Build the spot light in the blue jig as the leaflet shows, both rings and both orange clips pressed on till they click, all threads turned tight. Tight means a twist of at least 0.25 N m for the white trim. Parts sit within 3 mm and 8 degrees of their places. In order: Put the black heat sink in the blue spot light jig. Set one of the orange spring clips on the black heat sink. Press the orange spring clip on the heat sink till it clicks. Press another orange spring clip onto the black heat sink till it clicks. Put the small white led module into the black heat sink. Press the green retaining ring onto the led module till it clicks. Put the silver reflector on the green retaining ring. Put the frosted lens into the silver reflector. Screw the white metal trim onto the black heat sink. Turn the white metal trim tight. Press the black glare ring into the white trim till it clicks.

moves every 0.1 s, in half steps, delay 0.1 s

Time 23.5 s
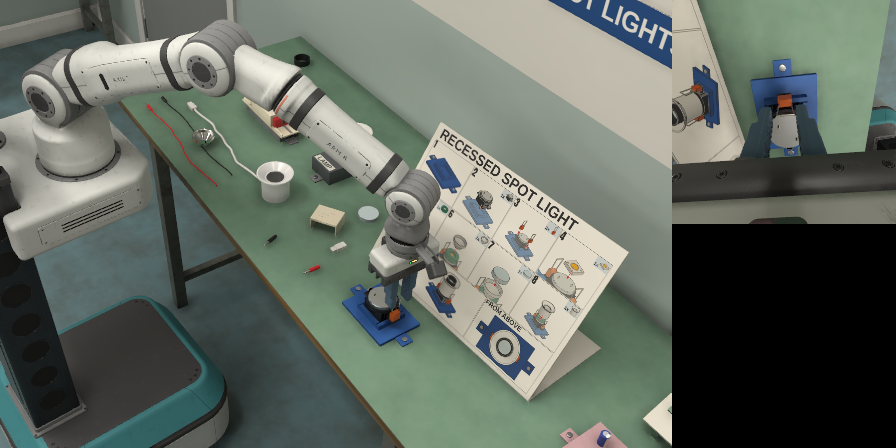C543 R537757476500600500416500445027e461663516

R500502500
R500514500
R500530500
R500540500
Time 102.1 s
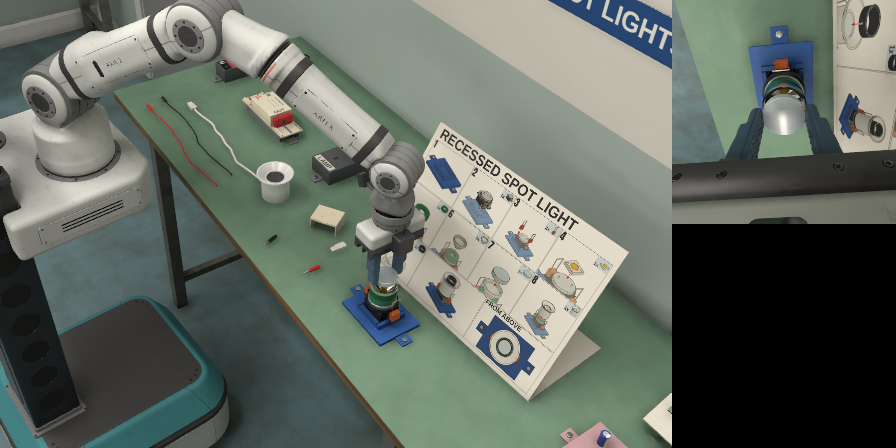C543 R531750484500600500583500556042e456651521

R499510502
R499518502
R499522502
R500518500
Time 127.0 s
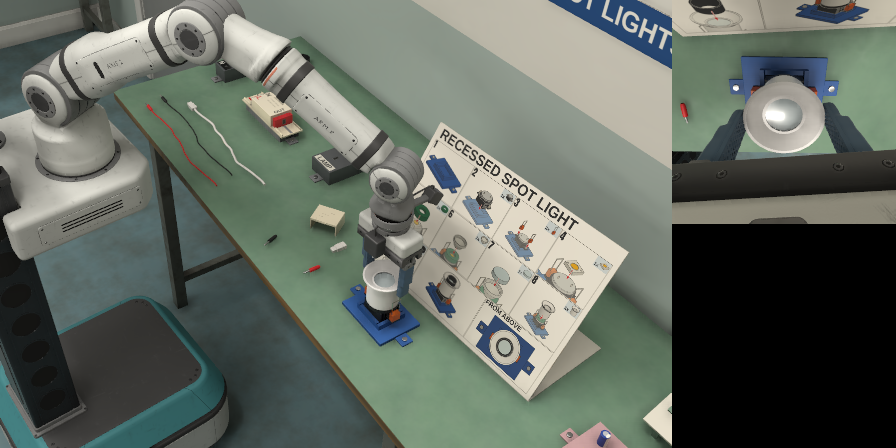C543 R532753484500600500548500412077e456653521

R499506502500612500500
R499506502500614500500
R499506502500614500500
R499506502500612500500
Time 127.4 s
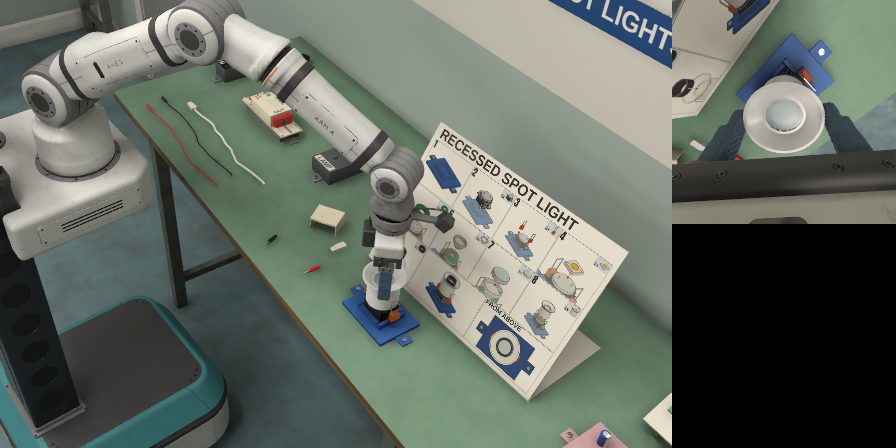C543 R531753484500600500479500402077e456652521

R499506502500612500500
R499506502500612500500
R499506502500612500500
R499506502502612501500
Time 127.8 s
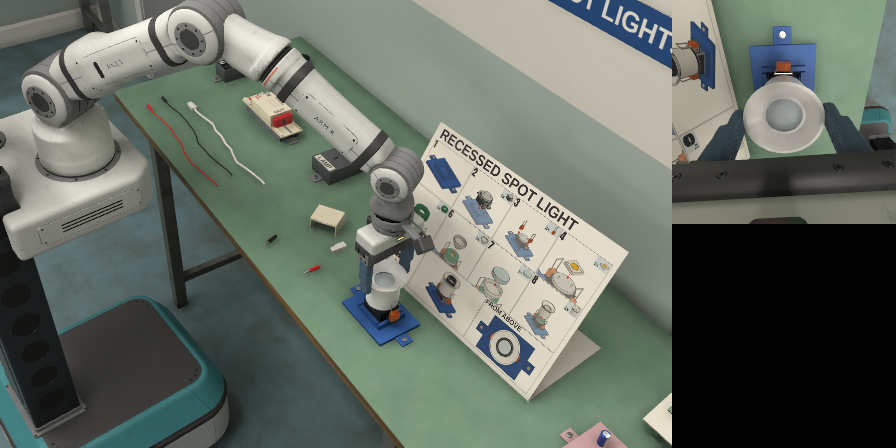C543 R531753484500600500410500457077e456652521

R501506503502612501500
R501506503500612500500
R501506503498614499500
R501506503501614498500
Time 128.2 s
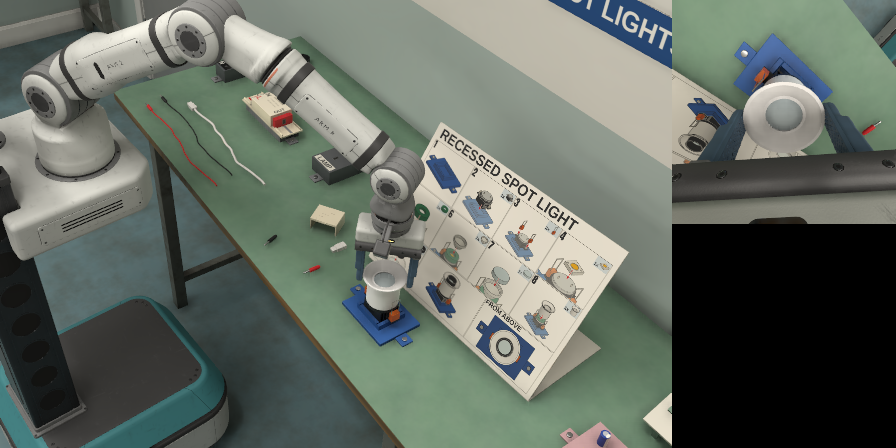C543 R531753484500600500407500536077e456653521

R501506503501612498500
R501506503500612500500
R501506503500612500500
R501506503500610500500
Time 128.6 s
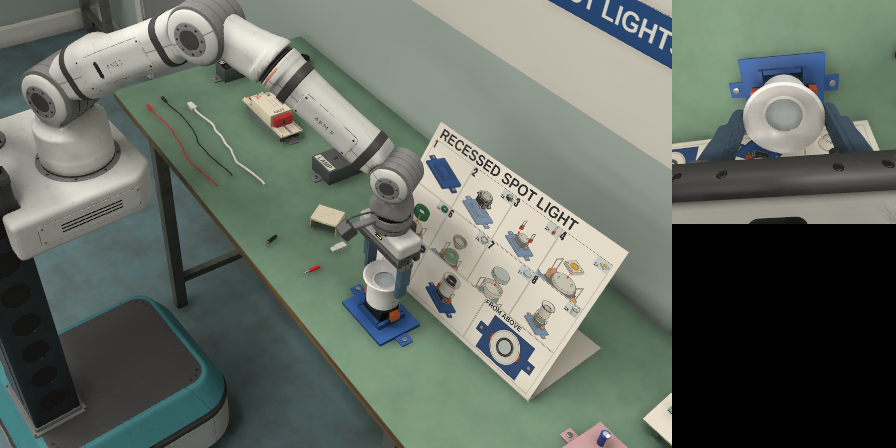C543 R531753484500600500453500588077e456653521

R500506500500594500500
R500506500500574500500
R500506500502542501500
R502506501502516501500
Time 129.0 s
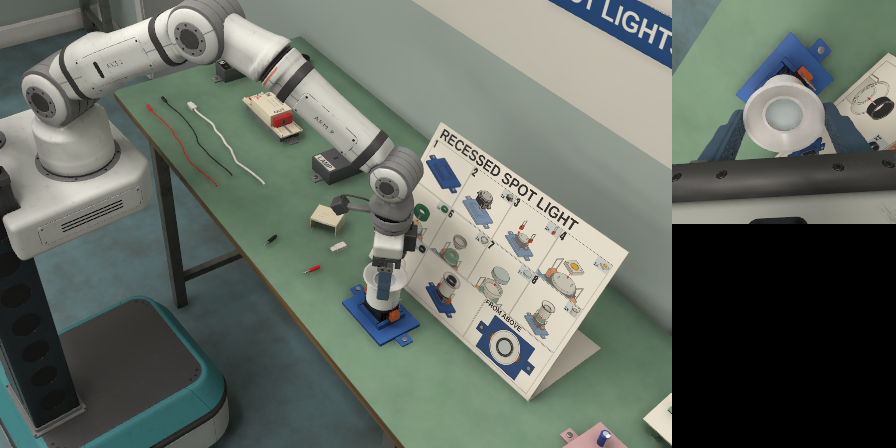C543 R531753484500600500518500598077e456652521

hold
R501506503
R501506503500500500500
hold
